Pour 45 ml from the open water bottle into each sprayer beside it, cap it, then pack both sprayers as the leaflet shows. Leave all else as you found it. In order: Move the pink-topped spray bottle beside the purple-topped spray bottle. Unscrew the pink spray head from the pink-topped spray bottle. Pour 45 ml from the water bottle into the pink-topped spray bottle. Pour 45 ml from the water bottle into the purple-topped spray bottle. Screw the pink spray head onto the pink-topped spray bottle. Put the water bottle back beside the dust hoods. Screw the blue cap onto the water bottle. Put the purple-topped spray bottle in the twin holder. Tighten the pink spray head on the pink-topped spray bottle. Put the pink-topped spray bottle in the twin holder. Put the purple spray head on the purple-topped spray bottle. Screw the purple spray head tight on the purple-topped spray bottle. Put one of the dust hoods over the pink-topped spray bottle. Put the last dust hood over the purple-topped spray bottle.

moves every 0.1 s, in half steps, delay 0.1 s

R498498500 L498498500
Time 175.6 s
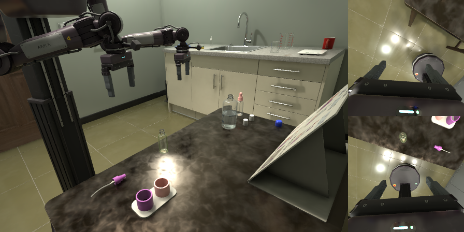C525 R450554417500600500459500409110e362519407 L509570517500600500459500409110e419518511

E490500
R498500498 E465502
R496500498 E433503
E408504
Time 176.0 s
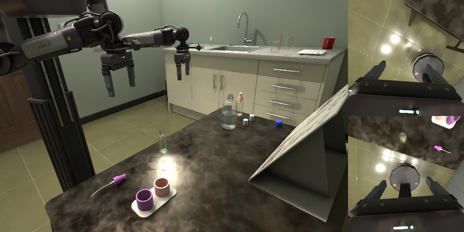C525 R450554417500600500459500409110e362519407 L509570517500600500459500409110e419518511

E400505
E412504
E442503
hold
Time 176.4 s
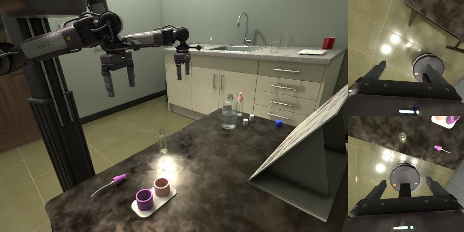C525 R450554417500600500459500409110e362519407 L509570517500600500459500409110e419518511

hold
hold
hold
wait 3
B504504498
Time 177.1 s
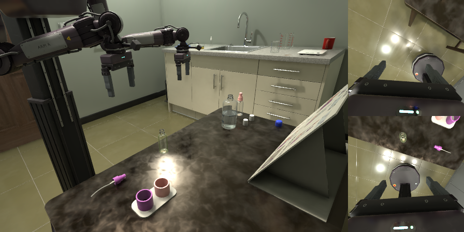C525 R450554417500600500459500409110e362519407 L509570517500600500459500409110e419518511

B511511494
B519519489
B527526484
B534533481
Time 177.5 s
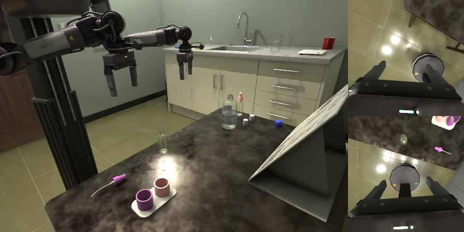C525 R455554417500600500457500410110e370519411 L517569516500600500457500410110e431518513

B540538478
B543542476
B545544474
B547544473
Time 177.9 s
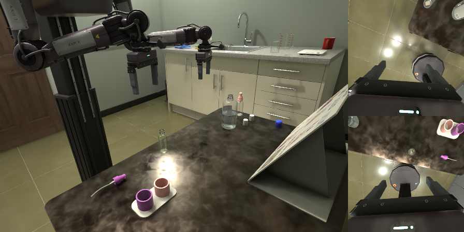C525 R476554420500600500451500413110e391519420 L545570514500600500451500413110e458518517

B546543474
B543542475
L495496497 B540539477
R494498500 B535533480
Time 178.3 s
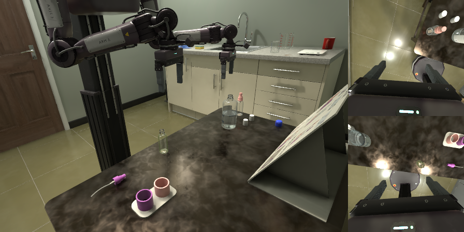C525 R498554421500600500444500417110e412519427 L574570509500600500444500417110e487518519

B528527484
B520520488
B512512493
hold
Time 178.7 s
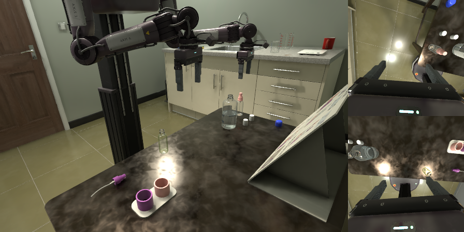C525 R511554420499600500440500420110e423519430 L591570505499600500440500420110e501518519

hold
hold
hold
hold
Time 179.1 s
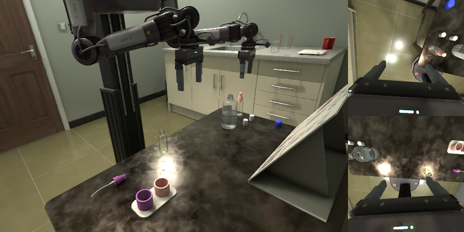C525 R510554420500600500440500420110e423519430 L590569505500600500440500420110e501518519

hold
hold
hold
hold
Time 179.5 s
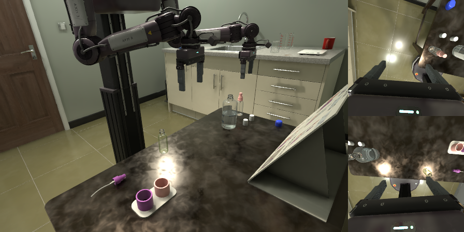C525 R512554420500600500440500420110e423519430 L591570505500600500440500420110e501518519

hold
R493502496500508500460 L494504494496502496460
R489506491500520500460 L492510489490504490460
R479512484500538500460 L480518480482506481460
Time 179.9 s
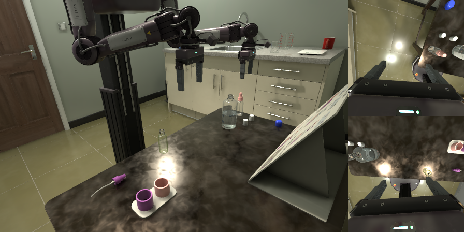C525 R511555420500600500437500423110e422519430 L590571504502600498440499420110e498519517

R469518477500556500500 L473524473475508474500
R461524471500570500460 L478518480482506481500
R459524470499572499460 L490506493493502493463
R476516481499546499467 L500500500
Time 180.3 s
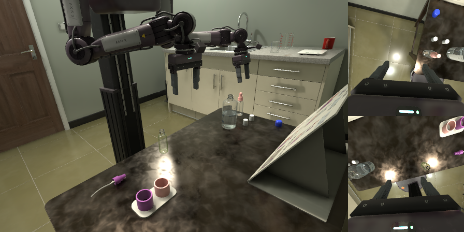C525 R504559414500600500409500458070e415518428 L586575500515598484436497423077e488518509

R494506494
hold
hold
R496498501
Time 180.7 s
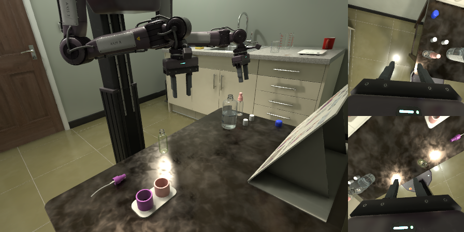C525 R502561413500600500404500470040e414518428 L587575500515597483436497423062e488518509

hold
hold
hold
hold
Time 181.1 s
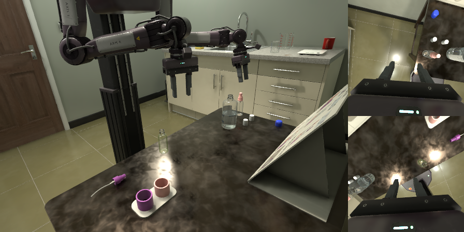C525 R502561413500600500405500470040e414518428 L587575500515597483436497423062e488518509

hold
hold
R496498501 L496496501
hold
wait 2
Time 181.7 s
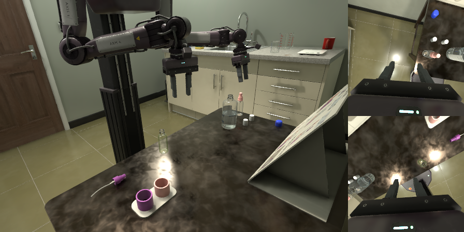C525 R502561413500600500405500470040e414518428 L586575500515597483436497423062e488518509

R493502496500508500500 L504504499503504494500
R489506491500520500500 L511514500503510486500
R479512484501536499500 L525530503502518476500
R471520478501550499500 L540546500499528467500
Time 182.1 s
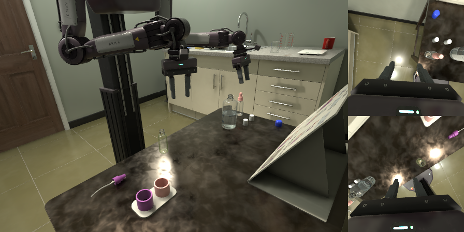C525 R500562411500600500401500485040e412518428 L590578500523596483430505429062e487518512

R465526473500564500500 L545560498492536463500
R464528468500572500500 L538562491482538464500
R466526469500566500500 L506550475469532471500
R472522474500556500500 L469532463456526478500
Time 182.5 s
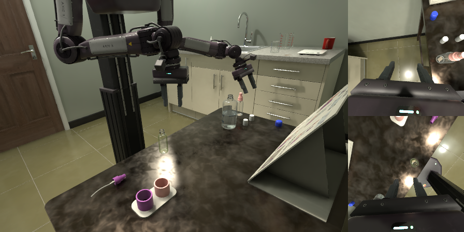C525 R492568404500600500406500534040e407517431 L597591498539585464417516447062e491518511

R478516483500542500500 L431512453449520485500
R485508490500526500500 L406496447446514488500
L403492449449512491500
R496500499 L416492457456510492500
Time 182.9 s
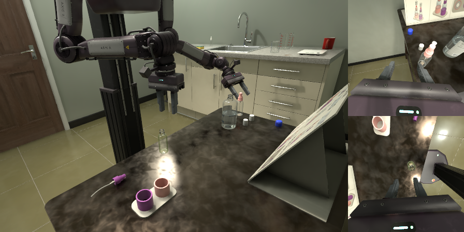C525 R489570402500600501416500554040e407517432 L580592487540561431412505454062e488518511

L442492470469506494500e491502523
L463496483480504497500e494502523
L482496493
L493498499497502500500
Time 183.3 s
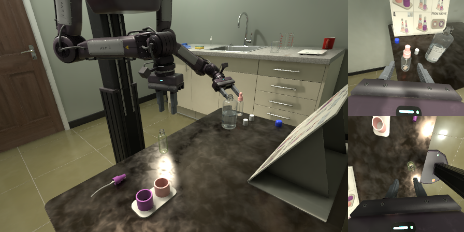C525 R489571402500600501416500554040e407517432 L571591482539548421410501456062e486518514

hold
hold
L504504493
L509510483
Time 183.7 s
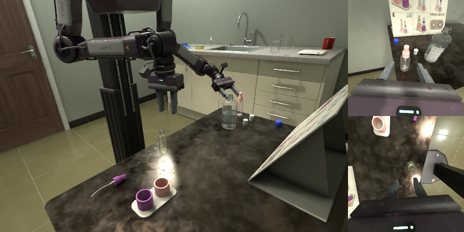C525 R489570402500600501416500554040e407517432 L571592482539547421410501456062e487518515

L516518468499500501500
L520524458
L522524456
L517520463
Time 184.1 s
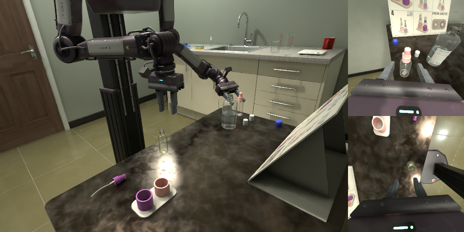C525 R489571401500600501416500554040e407517432 L576597473538547420410500456062e493519513

L510514476
L503506486
L501502496
hold
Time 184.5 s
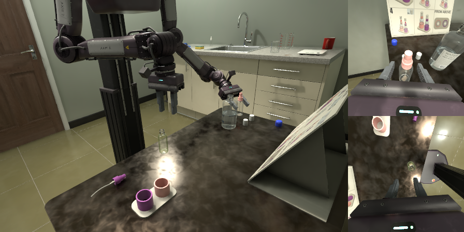C525 R489570402500600501416500554040e407517432 L578599469538547420410500456062e496518513

L499498501
hold
L497498500500500500462
hold
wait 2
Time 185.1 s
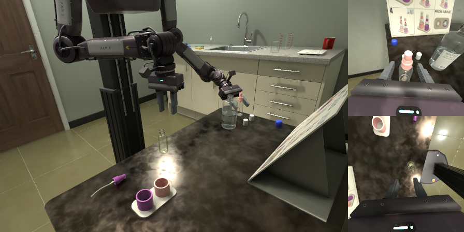C525 R489571401500600501416500554040e407517432 L578599469538547421410500456062e495518513

hold
hold
hold
hold
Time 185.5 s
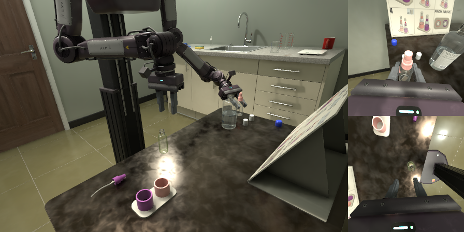C525 R489571401500600501416500554040e407517432 L578599469538547421410500456033e495518513

hold
L497492500
L493482499500504500500
L473474490500512500500
L449468480499524499500
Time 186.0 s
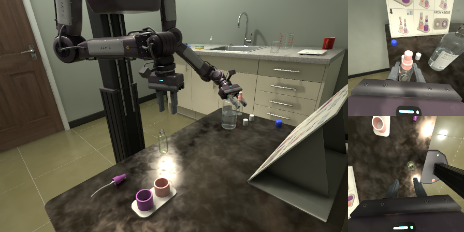C525 R489571402500600501416500554040e407517432 L576597469536547420409500459033e493518512

L421466468500540497500
L397468458501554499500e485502534
L382472451500562500500e497504557
L373476453499566501500e509502567
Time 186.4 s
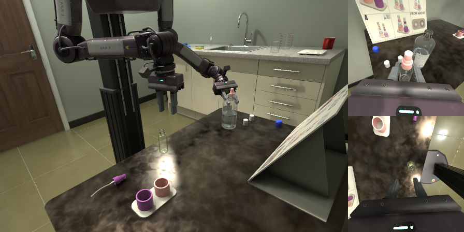C525 R489571401500600501416500554040e407517432 L558590461509548413401501490033e489519519

L369476455499566501500e522500562
L369476455499568501500e533496554
L370476456500568500500e549494542
L372478458500566500500e559494526
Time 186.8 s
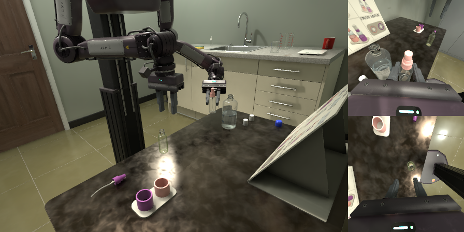C525 R489571402500600501416500554040e407517432 L530585450466547419408501539033e495518530

L376480459499564501500e565494506
L384484456501558501500e567494485
L406498444501540501500e556494468
R499500501 L430516429500518500500e544494457
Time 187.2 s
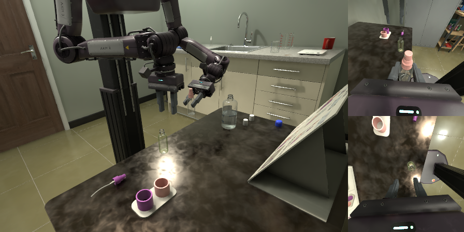C525 R489571401500600501416500554040e407517432 L504581440434547442434500575033e507517528

R501504507 L457536410500494500500e519498448
R508508514 L481548398501476499500e489502438
R517518526 L491552405500470497500e475502435
R525526537499502501500 L497552422500472497500e481498438
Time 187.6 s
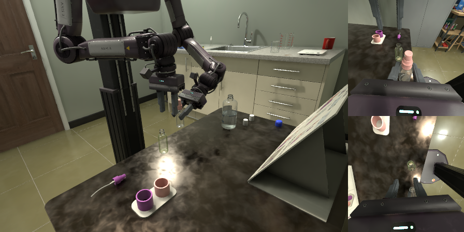C525 R491572403500600501416500554040e408517432 L496589420437547438430499571033e507517515

R529528541 L501544449500480497500e495496449
R528526540 L502534473501490499500e505496462
R521520533 L502522490500496500500e506496475
R512512521 L501510499e506496486
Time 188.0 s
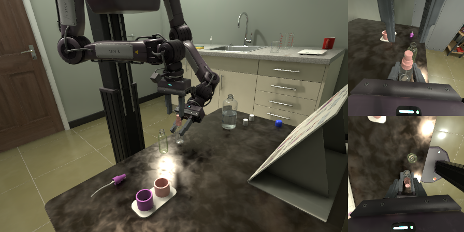C525 R497578412499600500416499554040e412518432 L495599410445547431422500562033e507516506

R506504511 L500502503e504496493
Le503496497
hold
L499502501
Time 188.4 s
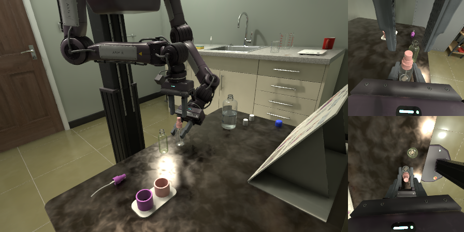C525 R498580414500600500416500554040e413518432 L495599410445547431422500562033e507516506

hold
hold
R499506501
R499516501499498499500
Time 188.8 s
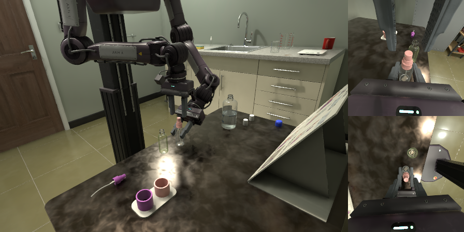C525 R498580414500600500416500554040e413518432 L495599410445547431422500562033e507516505

R499528501
R499538501
R499538501
R499532501
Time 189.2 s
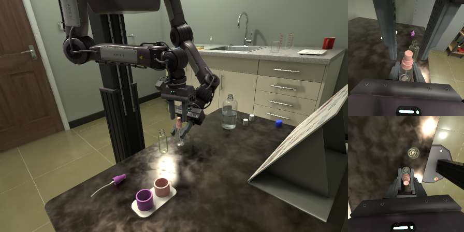C525 R498587414500600500416500554040e414518437 L495599410445547431422500562033e507516505

R500522500
R500512500
R499504499
hold
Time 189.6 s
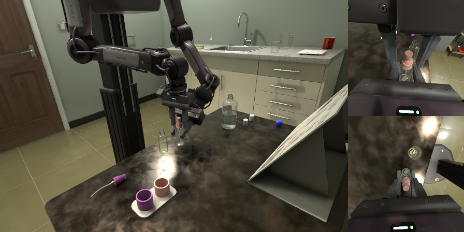C525 R498591414500600500416500554040e415518439 L495599410445547431422500562033e507516505

hold
R499500501500500500473
hold
hold
hold
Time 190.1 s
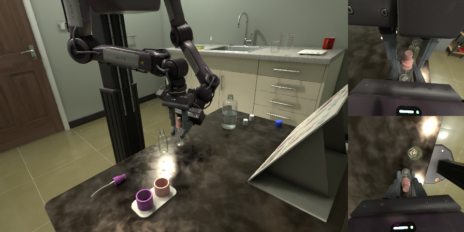C525 R498591414500600500416500554036e415518439 L495599410445547431422500562033e507516505

hold
R499498501
R499498501500492500500
R499498501500456500500
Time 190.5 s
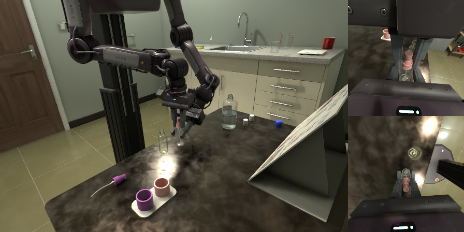C525 R498591414500600500415500553022e415518439 L495599410445547431422500562033e507516506

R499498501500416500500
R499498501500398500500
R499498501500396500500
R499498501500396500500
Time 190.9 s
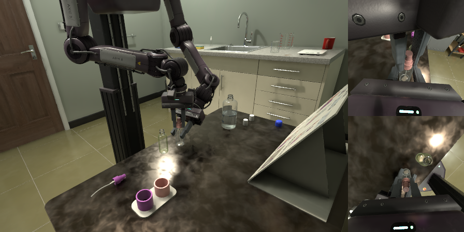C525 R498591414500600500400500494022e412518435 L495599410445547431421500562033e507516506

R499498501500396500500
R499498501500398500500
R499498501500398500500 L500502503500498500500
R497498500500398500500
